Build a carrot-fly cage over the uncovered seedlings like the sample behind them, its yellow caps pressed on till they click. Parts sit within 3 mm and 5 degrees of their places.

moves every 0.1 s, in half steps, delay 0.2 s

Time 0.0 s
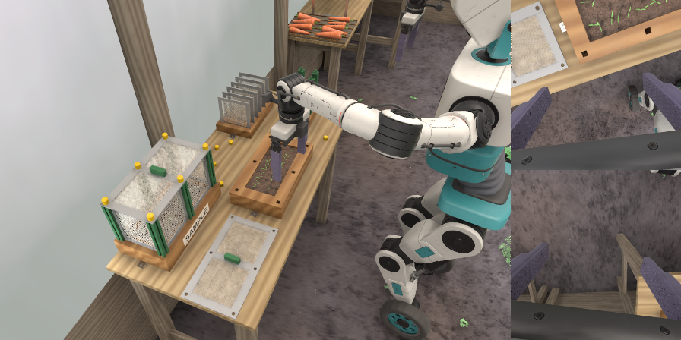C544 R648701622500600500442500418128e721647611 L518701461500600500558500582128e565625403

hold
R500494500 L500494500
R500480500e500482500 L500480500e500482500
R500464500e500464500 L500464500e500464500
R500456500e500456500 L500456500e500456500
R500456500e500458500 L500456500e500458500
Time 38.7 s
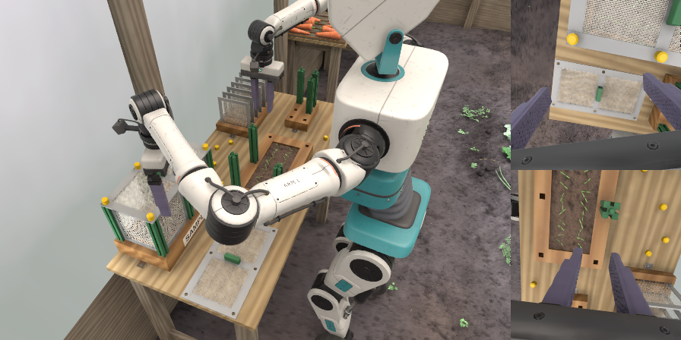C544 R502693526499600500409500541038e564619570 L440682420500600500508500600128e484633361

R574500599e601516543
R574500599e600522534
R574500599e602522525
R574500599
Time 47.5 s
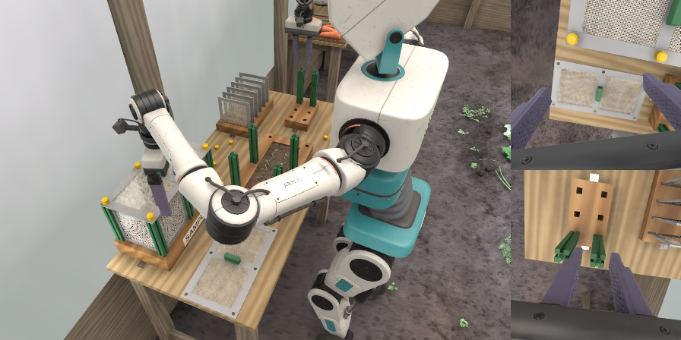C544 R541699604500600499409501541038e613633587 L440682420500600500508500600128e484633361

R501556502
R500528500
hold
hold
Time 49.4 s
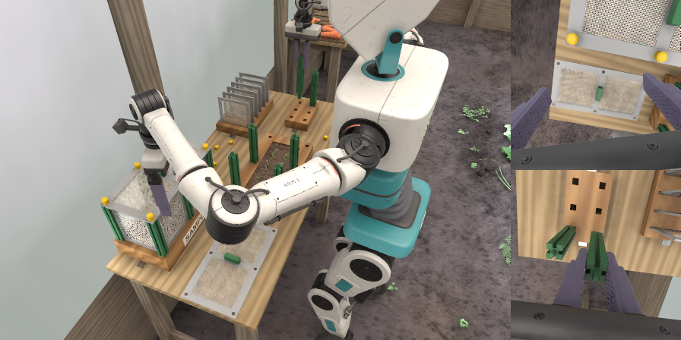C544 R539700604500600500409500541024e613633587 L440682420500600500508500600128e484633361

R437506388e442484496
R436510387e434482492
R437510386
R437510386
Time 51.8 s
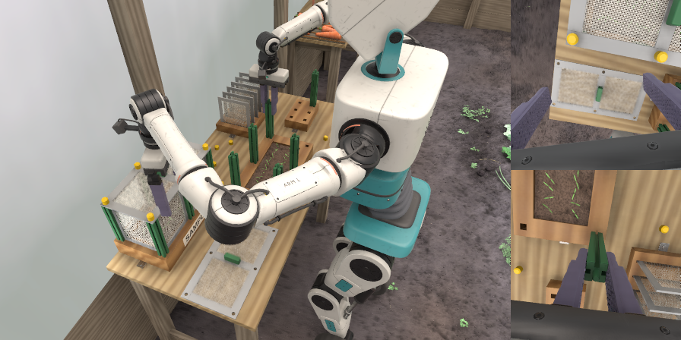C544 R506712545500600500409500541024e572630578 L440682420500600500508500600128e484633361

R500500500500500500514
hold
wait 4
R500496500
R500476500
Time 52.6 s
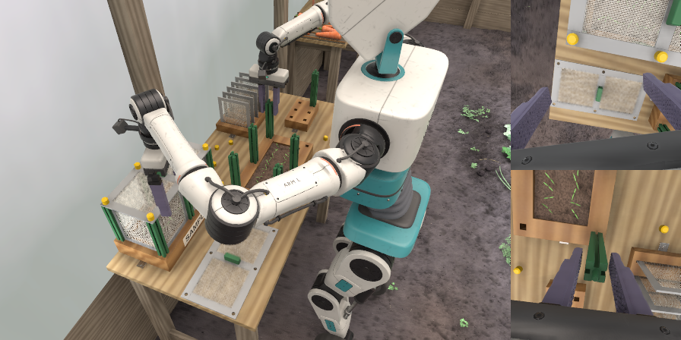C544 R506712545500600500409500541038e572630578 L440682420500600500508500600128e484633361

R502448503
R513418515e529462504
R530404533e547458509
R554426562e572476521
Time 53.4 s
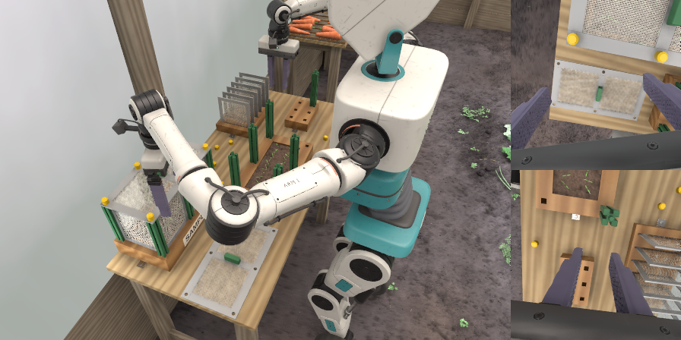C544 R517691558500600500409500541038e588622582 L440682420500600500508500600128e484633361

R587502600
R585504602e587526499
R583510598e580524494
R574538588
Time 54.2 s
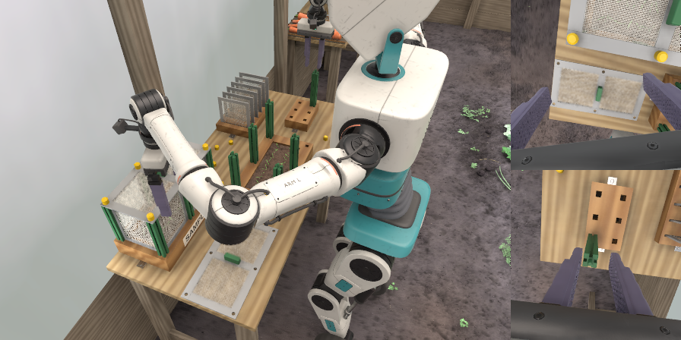C544 R553699598500600499409500541038e626636585 L440682420500600500508500600128e484633361

R500556500
R500528500
R500508500
hold
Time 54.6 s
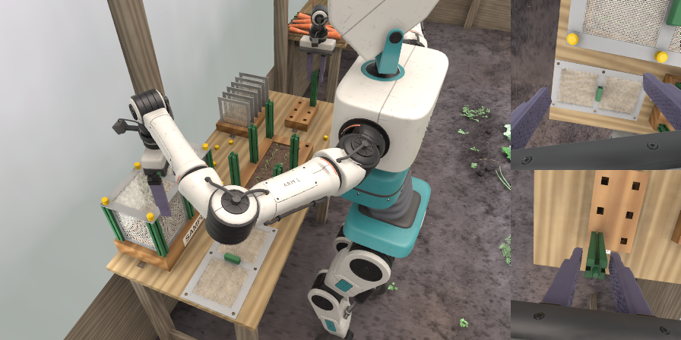C544 R555716601501600500409501541038e627640585 L440682420500600500508500600128e484633361

hold
R498500501500500500462
hold
hold
hold
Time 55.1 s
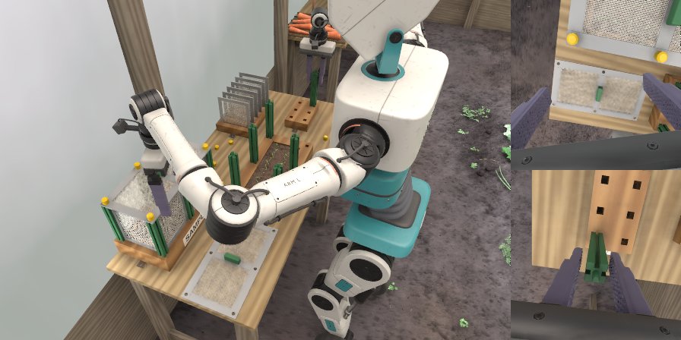C544 R555717601500600500409500541038e627640585 L440682420500600500508500600128e484633361

hold
hold
R500486500
R500464500
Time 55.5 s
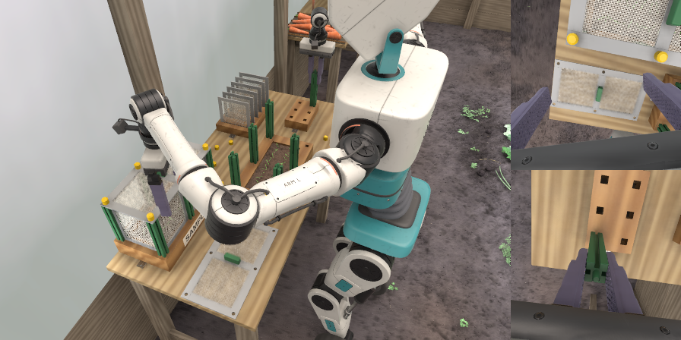C544 R555717601500600500409500541024e627640585 L440682420500600500508500600128e484633361

R499444498
R501430497
R495424479
R489422447
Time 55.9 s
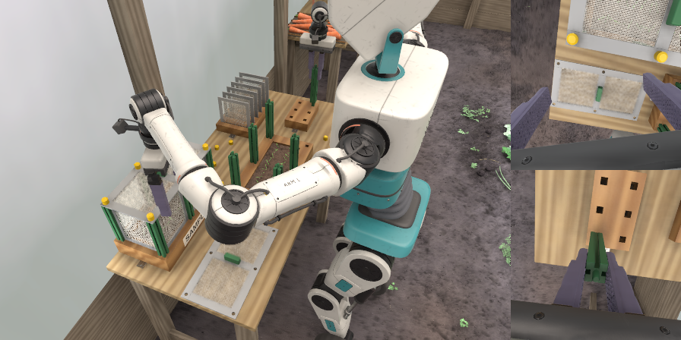C544 R555710601500600500409500541024e628640585 L440682420500600500508500600128e484633361

R483440415e488478501
R477476388e482476502
R475502374
R475510370
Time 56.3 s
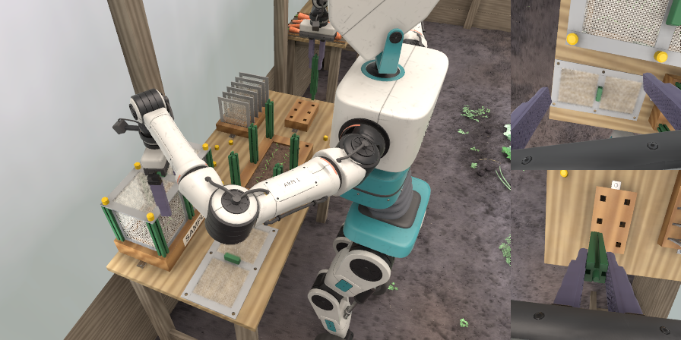C544 R552695590500600500409500541024e627636585 L440682420500600500508500600128e484633361

R475512370
R474512368
R473510371e418464500
R474510373e409460494
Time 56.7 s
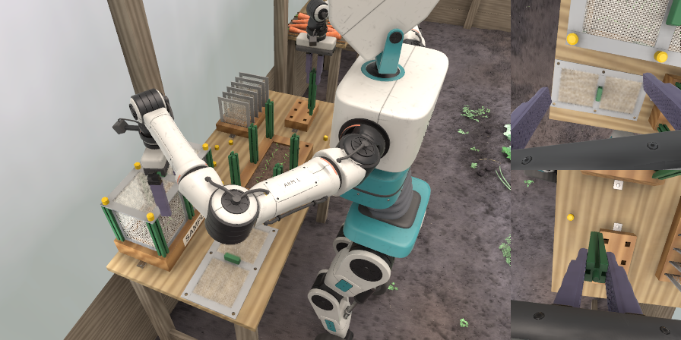C544 R547696562501600501409500541024e618632586 L440682420500600500508500600128e484633361

R478508392e412468487
R485508421e433478487
R489504452
R495502479
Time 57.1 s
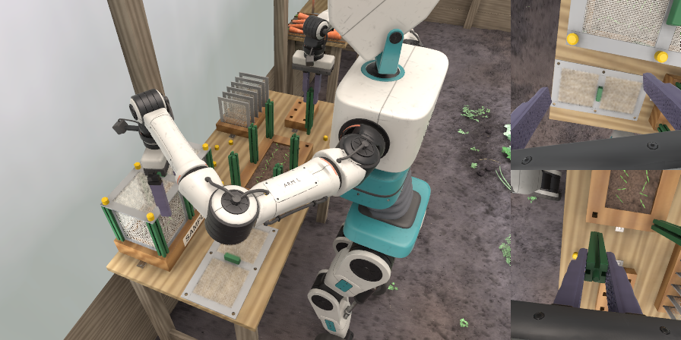C544 R542698536501600501409500541024e598624584 L440682420500600500508500600128e484633361

hold
hold
R498500501
R497506499
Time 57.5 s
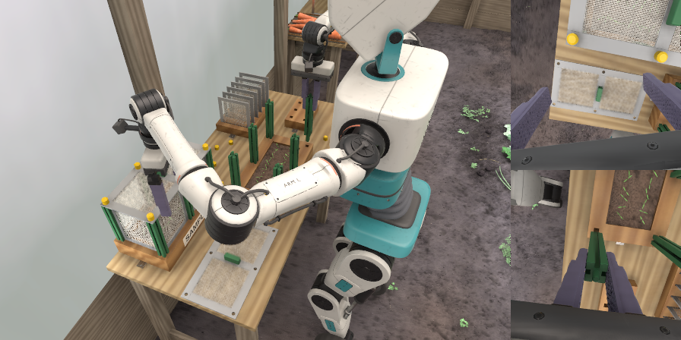C544 R541698530500600500409500541024e593622583 L440682420500600500508500600128e484633361

R496518498
R498526497
R498524497
R499524498
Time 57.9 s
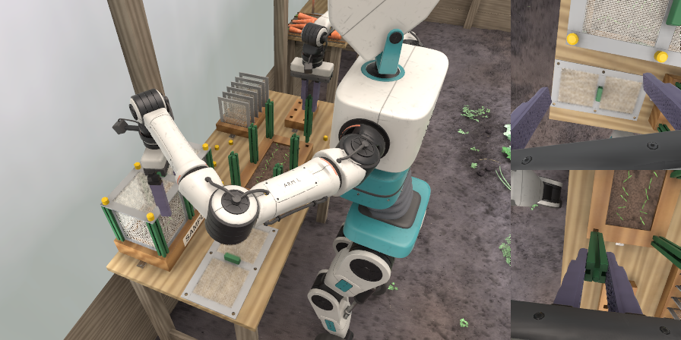C544 R540700530500600500409500541024e592623583 L440682420500600500508500600128e484633361

R500530500
R500536500
R500538500
R500530500
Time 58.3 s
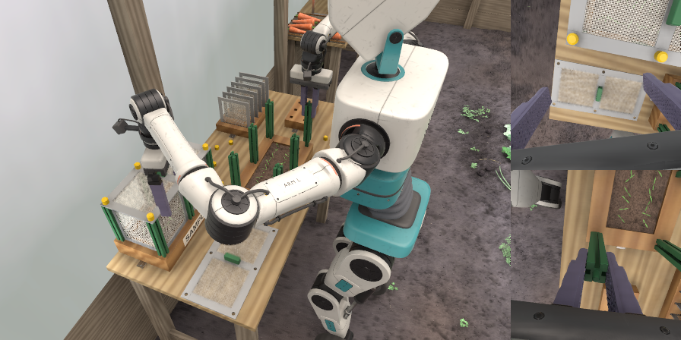C544 R540706529501600500409501541024e590625584 L440682420500600500508500600128e484633361

hold
hold
R498500501500500500510
hold
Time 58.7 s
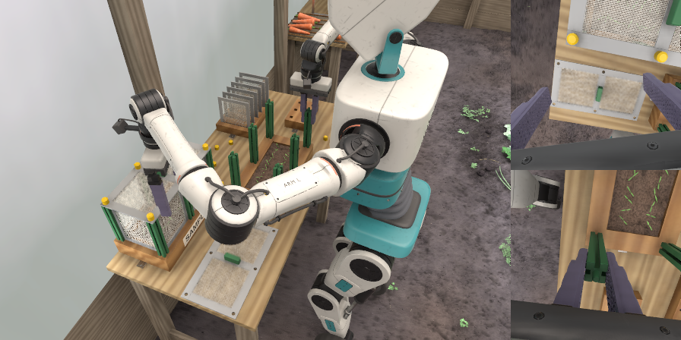C544 R540712529501600500409501541024e589628584 L440682420500600500508500600128e484633361

hold
R500500500501500502500
hold
hold
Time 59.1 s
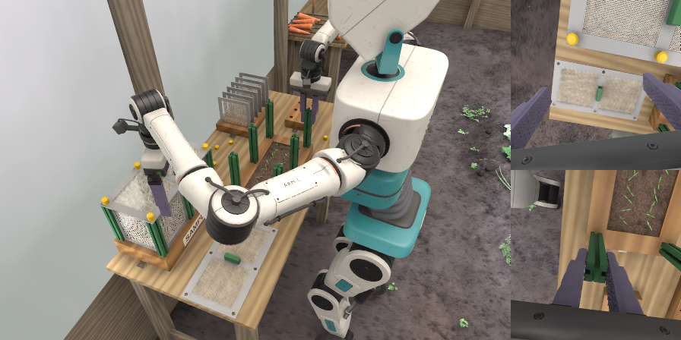C544 R540712529501600500409501541033e589628584 L440682420500600500508500600128e484633361

R500496500
R500478500
R500452500
R497420502500502500500e517460493
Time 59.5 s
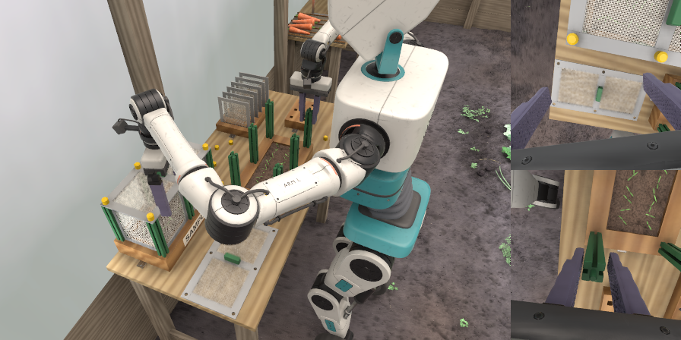C544 R540712529500600500409500541034e589628584 L440682420500600500508500600128e484633361

R488396508498506501500e519454489
R472390516496518501500e514460488
R452398530496532501500e505464489
R428420544495546503500e493474490
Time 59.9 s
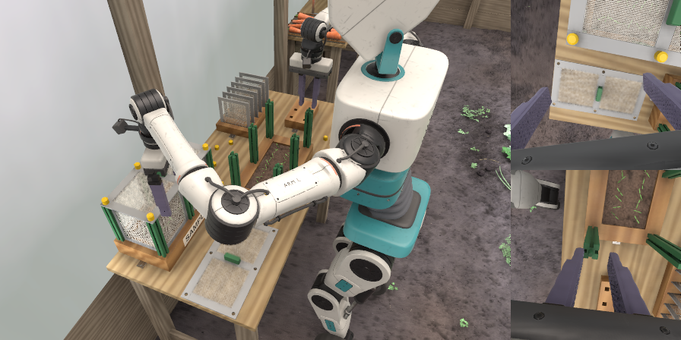C544 R538693530499600499410500544034e593621583 L440682420500600500508500600128e484633361

R410446553492558506500e481484489
R403474560493564507500
R402492562494564509500
R400500563497564509500
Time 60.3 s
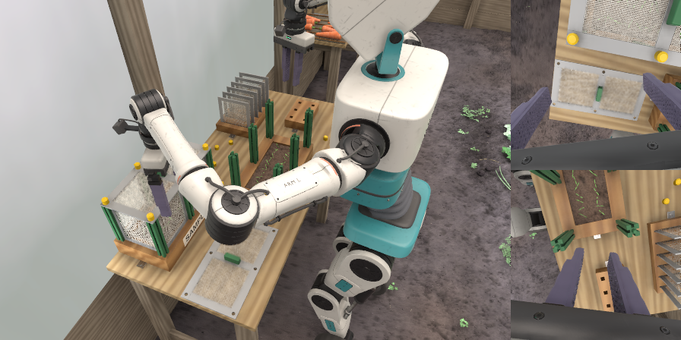C544 R522677540495600495433501574034e591615581 L440682420500600500508500600128e484633361

R398500564498566511500
R398504564499566513500e456494481
R399508566501566512500
R401518567501566512500
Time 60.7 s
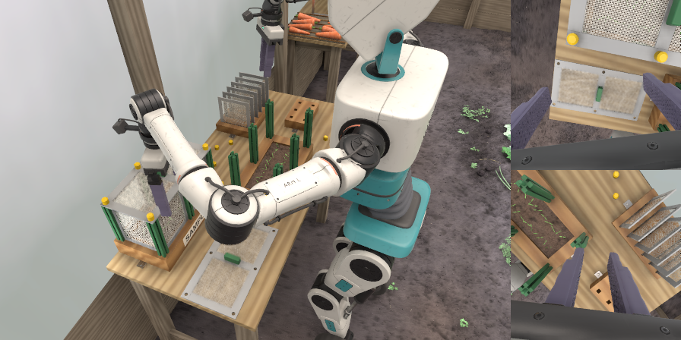C544 R500676554486599496476501597034e583615578 L440682420500600500508500600128e484633361

R404536565503562512500
R417566559505554511500
R432592546504544509500
R456614532504528507500
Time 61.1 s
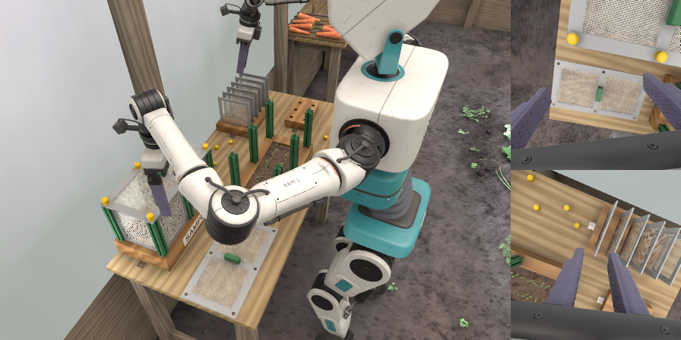C544 R479681568479598504523501597034e570616573 L440682420500600500508500600128e484633361

R478624517503514505500
R492620506502506503500e485546503
R499608498
R501582497
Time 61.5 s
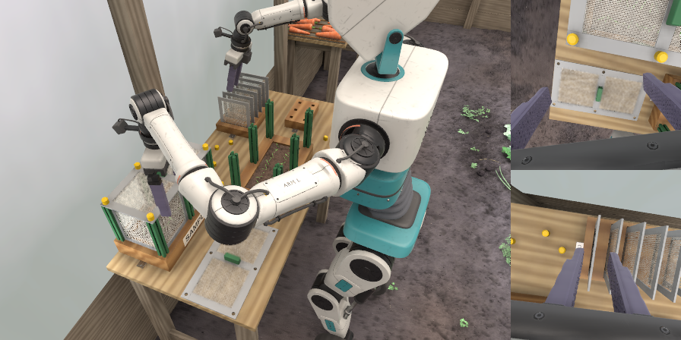C544 R471706574477597510541500591034e561627571 L440682420500600500508500600128e484633361

R500556500
R501528502
hold
hold
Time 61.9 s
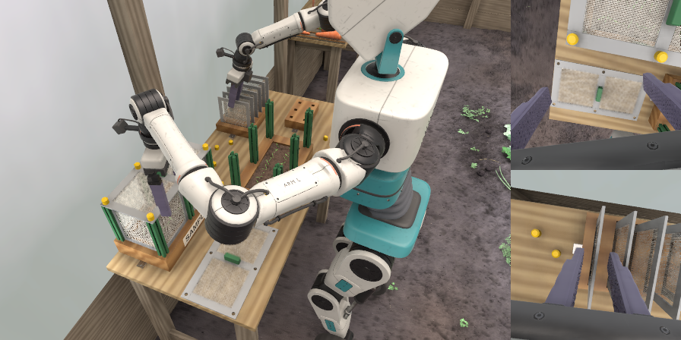C544 R471721574477597511541500591034e559635571 L440682420500600500508500600128e484633361

R500500500
R500500500500500500466
hold
R500500500
hold
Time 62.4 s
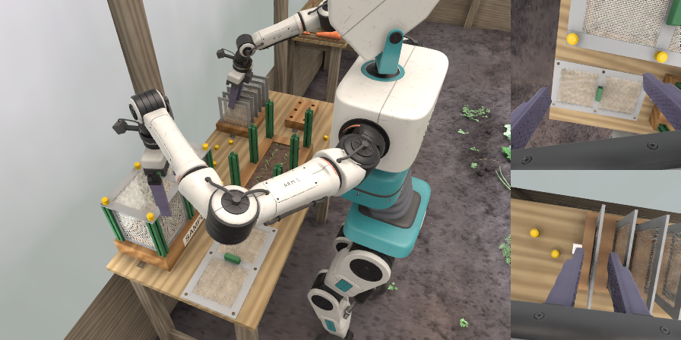C544 R471722574476597511541500591034e559635571 L440682420500600500508500600128e484633361

hold
hold
R500496500
R500476500
R500454500
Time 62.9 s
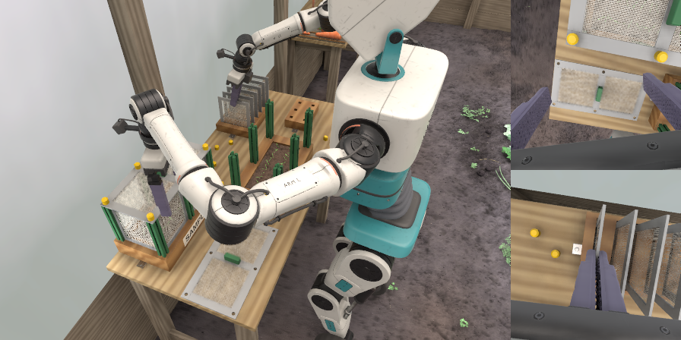C544 R471722574476597511541500591003e559635571 L440682420500600500508500600128e484633361

R500436500
R500424500
R500404500
R500388500
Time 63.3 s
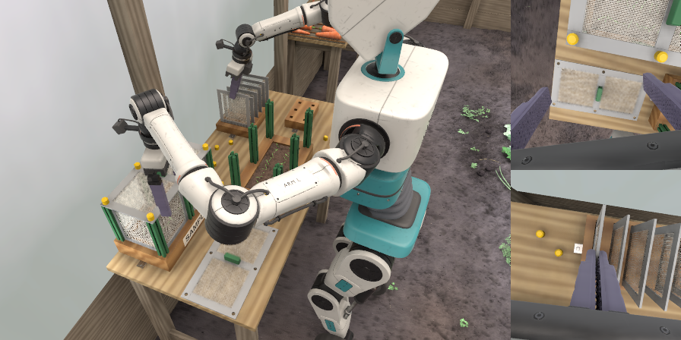C544 R471711574476597511541500591003e561631571 L440682420500600500508500600128e484633361

R499376496
R502372492e500442478
R503372476
R508378458499500498500
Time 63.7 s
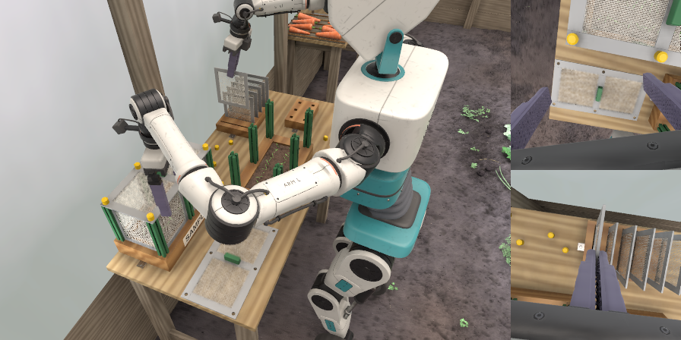C544 R471686573476597511541500591003e562621570 L440682420500600500508500600128e484633361

R513396431
R517418407
R520446387501500497500
R523470376499500496500
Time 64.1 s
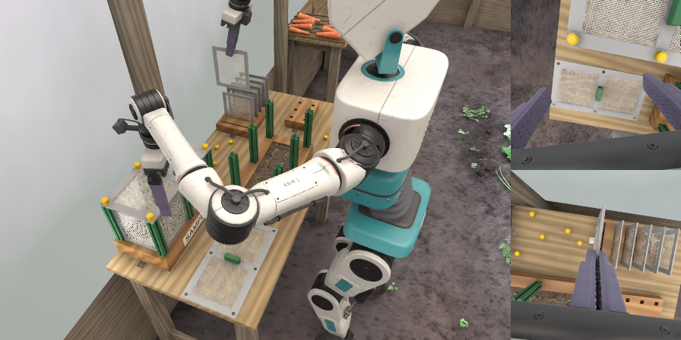C544 R474661561477597510541500591003e563609564 L440682420500600500508500600128e484633361

R522488372498500497500
R524496371e489470462
R525500369498500497500e487470456
R525500369498500497500
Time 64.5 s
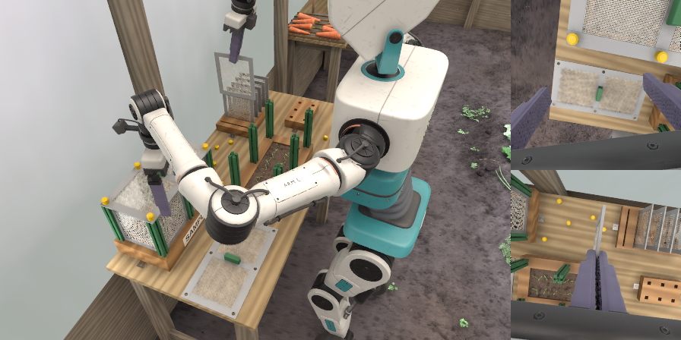C544 R478655534478597510541500591003e562601557 L440682420500600500508500600128e484633361

R524500371
R524500371496500498500
R524500371498500497500
R524500371
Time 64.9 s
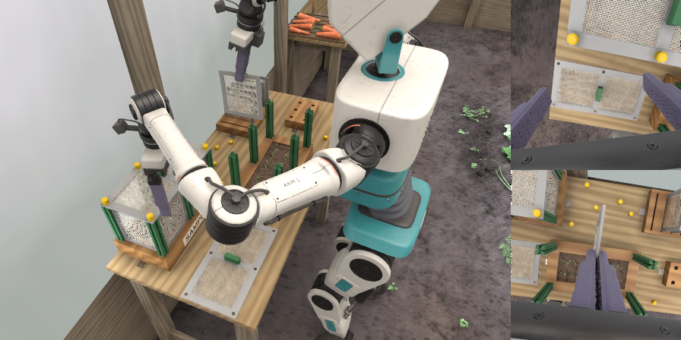C544 R484655506480598510541499591003e558595546 L440682420500600500508500600128e484633361

R523502373499498498500
R521506384
R514520421497500499500
R506532459
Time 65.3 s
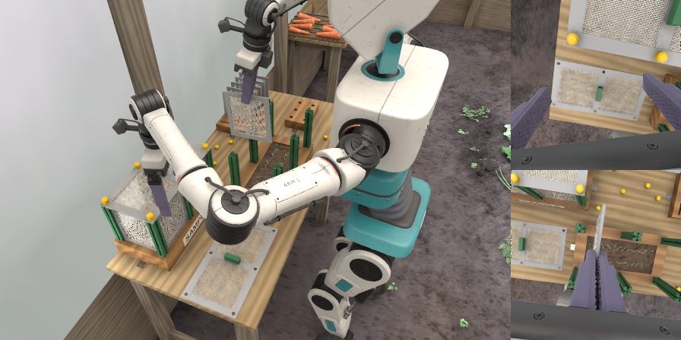C544 R489655477482598509541499591003e552592529 L440682420500600500508500600128e484633361

R501524487
hold
R501500502499500498500
hold
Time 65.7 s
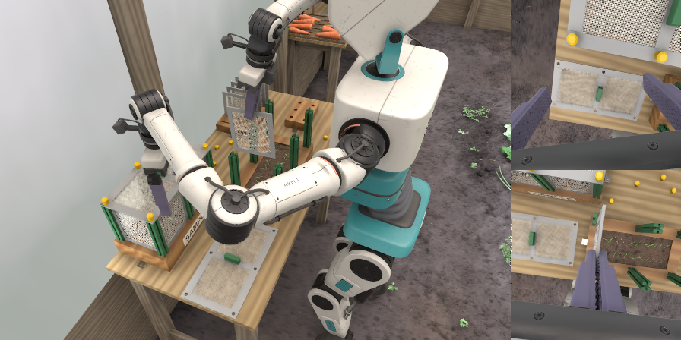C544 R490660469482598508541500591003e549593522 L440682420500600500508500600128e484633361

R500502500
R500512500
R502524499
R500526500
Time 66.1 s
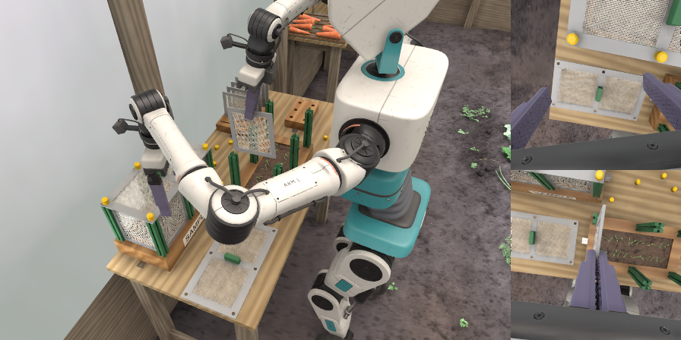C544 R490660469483598508541500591003e549593523 L440682420500600500508500600128e484633361

R500522500
R500514500e502498499
R500510500
R498506501
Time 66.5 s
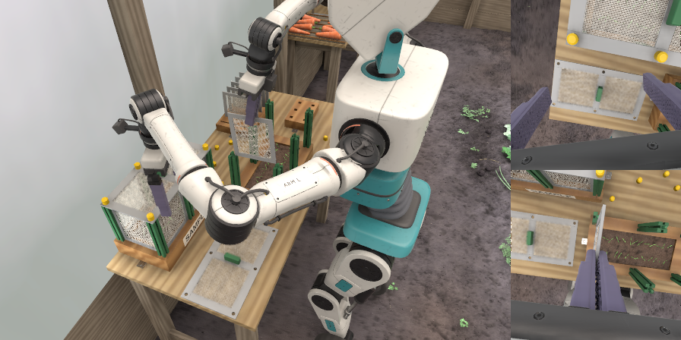C544 R491666469483598508541500591003e548595523 L440682420500600500508500600128e484633361

R497508502
R497512502
R500520500501500502500
R508530497502500506500
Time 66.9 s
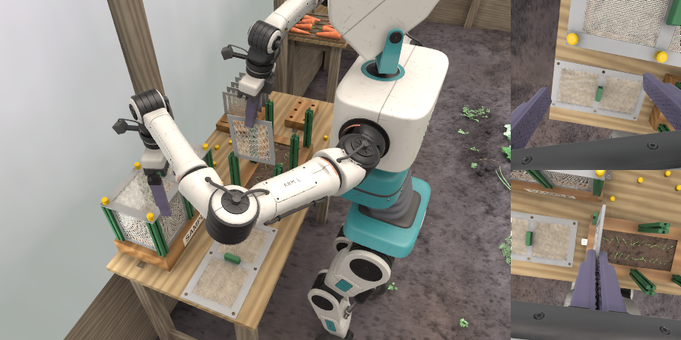C544 R490667469483598508541500591003e548594523 L440682420500600500508500600128e484633361

R513542494504500509500
R511556495504500509500
R509568496503500505500
R503578498501500502500
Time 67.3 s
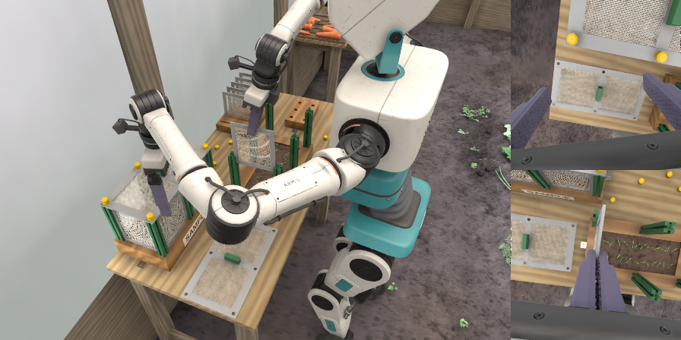C544 R492675469478597510541500591003e548594523 L440682420500600500508500600128e484633361

R500584500
R500586500
R500582500e475538495
R502568499e473544503
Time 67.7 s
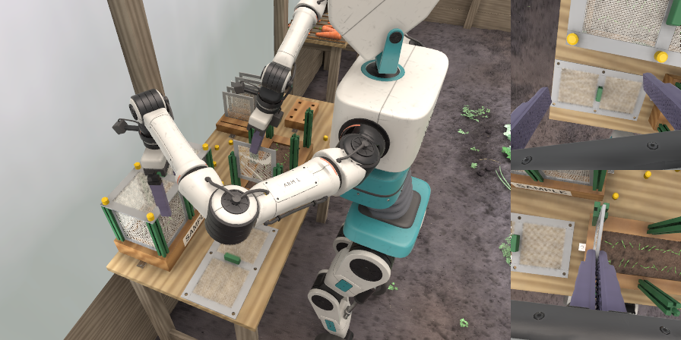C544 R492693468477597511541500591003e544599521 L440682420500600500508500600128e484633361

R502550499e481534503
R501528502
hold
hold
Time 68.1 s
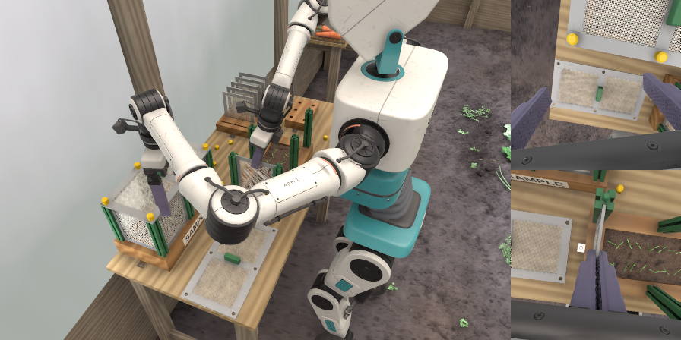C544 R493707468477597511541500591003e539607521 L440682420500600500508500600128e484633361

hold
R500500500500500500517
hold
hold
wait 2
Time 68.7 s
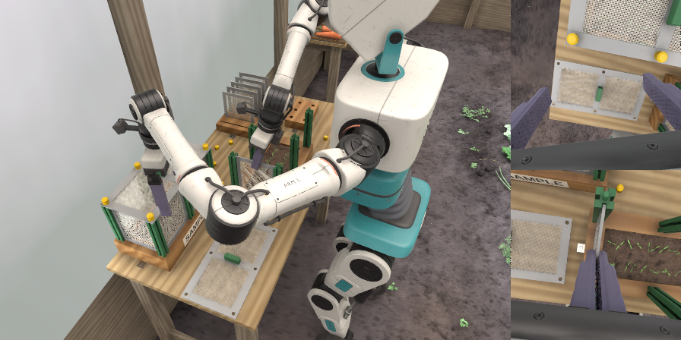C544 R493707468476597511541500591003e539607521 L440682420500600500508500600128e484633361

hold
R500488500
R498464501
R496440519
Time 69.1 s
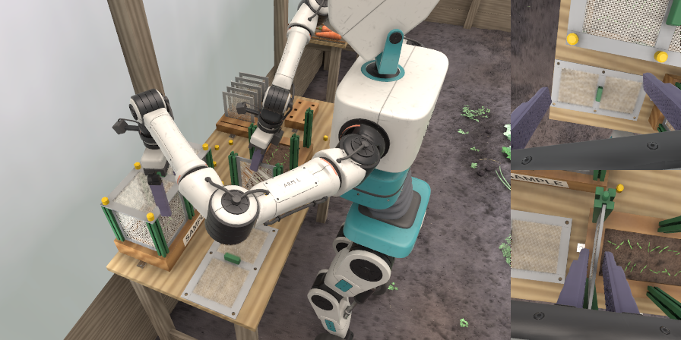C544 R493707468476597511541500591020e539607521 L440682420500600500508500600128e484633361

R492422549
R489432580
R485464609
R480490624
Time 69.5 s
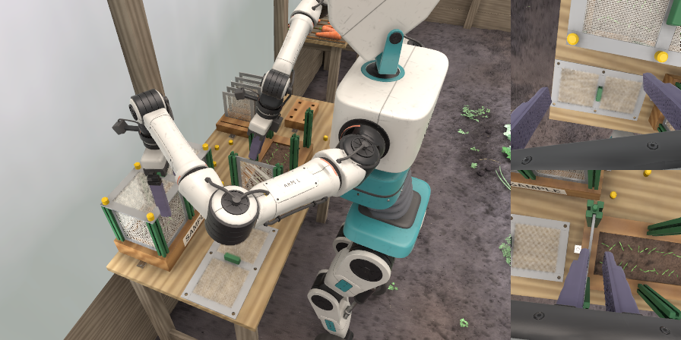C544 R492695473476597511541500591020e543602527 L440682420500600500508500600128e484633361

R481500629
R481502626
R480500627
R480500627
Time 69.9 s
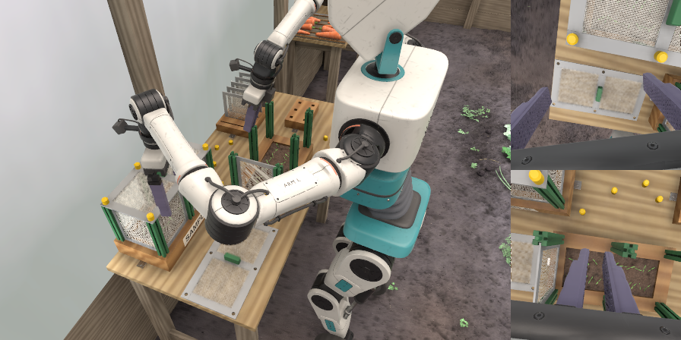C544 R488690499476597510541501591020e552603546 L440682420500600500508500600128e484633361

R481502629e540518555
R481500629
R480498627
R480500627
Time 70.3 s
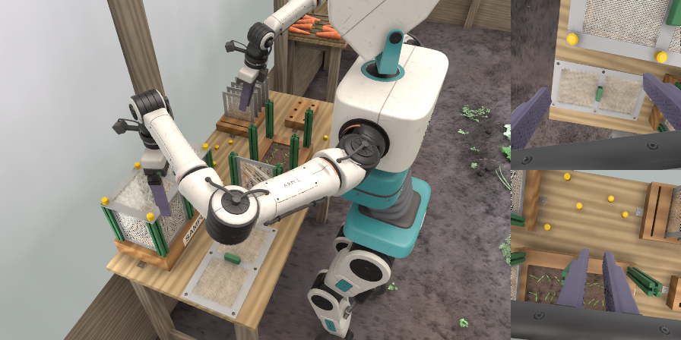C544 R484690527476597510541500591020e560607561 L440682420500600500508500600128e484633361

R480500627
R481506626
R480514624
R483540610
